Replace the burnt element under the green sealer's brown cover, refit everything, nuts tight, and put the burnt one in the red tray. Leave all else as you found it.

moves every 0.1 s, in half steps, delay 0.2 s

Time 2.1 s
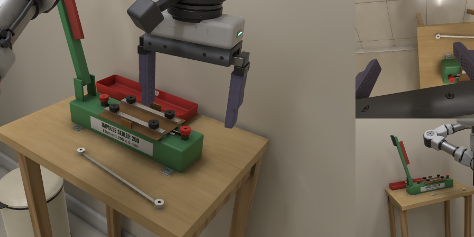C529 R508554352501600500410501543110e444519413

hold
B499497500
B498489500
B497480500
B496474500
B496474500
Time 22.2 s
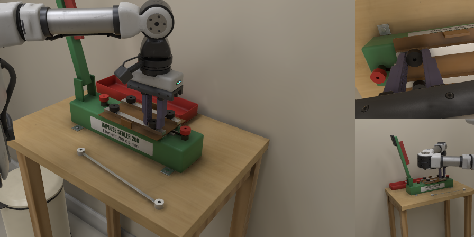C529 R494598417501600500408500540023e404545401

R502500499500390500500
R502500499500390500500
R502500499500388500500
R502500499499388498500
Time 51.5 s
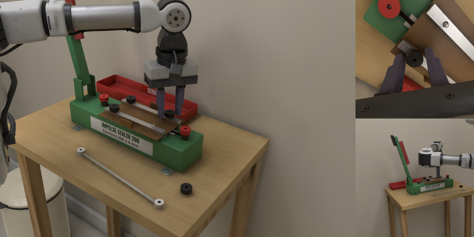C529 R502598429502600501406502466032e414544405

R500500500500610500500
R500500500500610500500
R500500500500586500500
R500500500501542502500
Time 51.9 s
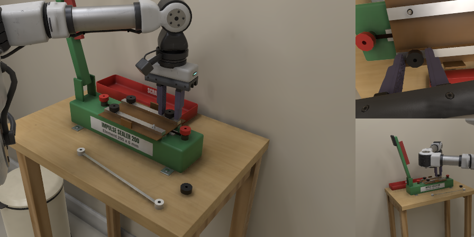C529 R502598429501600500417501555032e414546406

hold
hold
R500500500500500500469
hold
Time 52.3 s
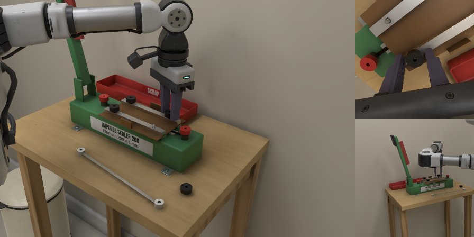C529 R502598429501600500444500583032e414546406

hold
hold
R500500500
hold
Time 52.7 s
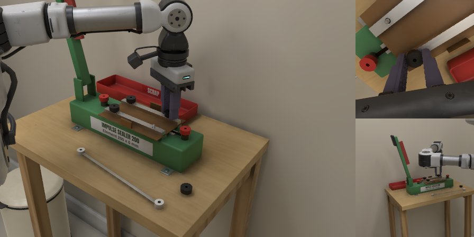C529 R502598429501600500444500583023e414546406

R500500500500474500500e497508500
R500500500500430500500
R500500500500400500500
R500500500500392500500
R500500500500390500500
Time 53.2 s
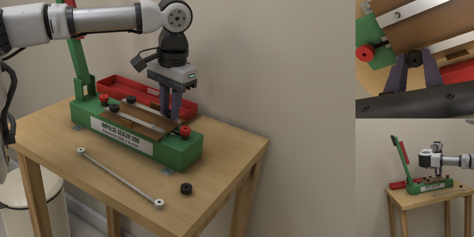C529 R502598429501600500419500559023e414546406

R500500500502388499500
R500500500502388499500
R500500500499390498500
R500500500499390498500
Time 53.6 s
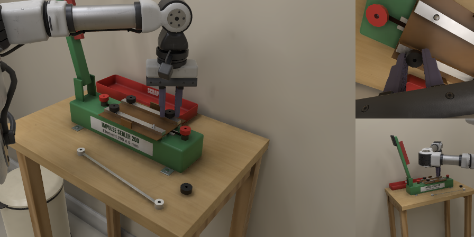C529 R502598429501600501402501480023e414544406

R500500500500390500500
R500500500500390500500e503496500
R500500500500390500500
R500500500500388500500
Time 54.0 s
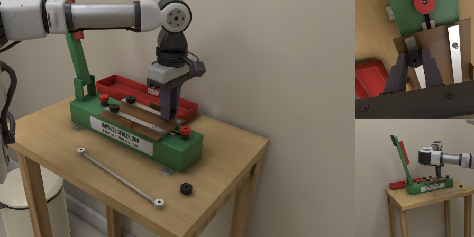C529 R502598429501600500449501414023e414542405

R500500500500388500500
R501500502500390500500
R501500502500390500500
R501500502500390500500
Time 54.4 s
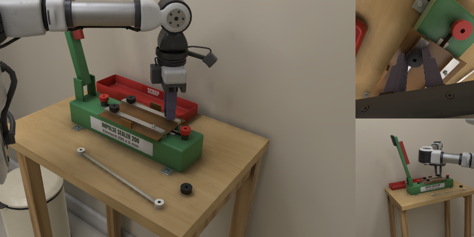C529 R502598429501600501529500404023e414541405

R501500502500388500500e499492498
R501500502500388500500
R501500502501390502500
R500500500501390502500
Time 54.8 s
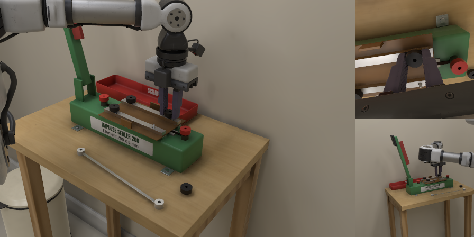C529 R502598429501600500591499458023e414538405

R500500500500390500500
R498500501500390500500
R498500501500388500500e504488499
R500500500500388500500
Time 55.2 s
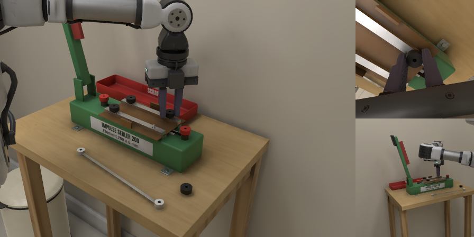C529 R502598429501600500592499538023e415534404

R500500500500390500500
R500500500500414500500
R498500501501458502500
hold
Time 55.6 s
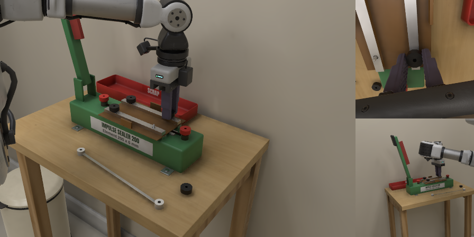C529 R502598429501600500543500590023e415531404

hold
R500500500500500500510
R500500500500500500508
hold
hold
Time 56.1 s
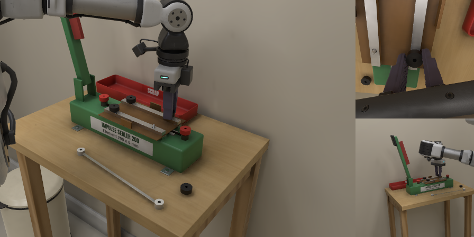C529 R502598429501600500526500597023e415530404

R500500500500508500500
R500500500500546500500
R500500500500588500500
R500500500500608500500e495524504
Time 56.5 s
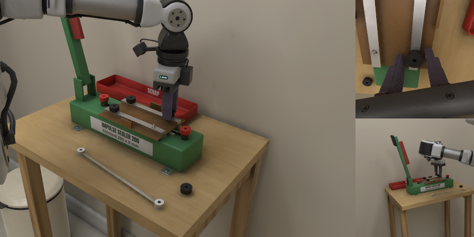C529 R502598429501600500532500595031e415530404

R500500500500610500500
R500500500500610500500
R500500500500610500500
R500500500500610500500
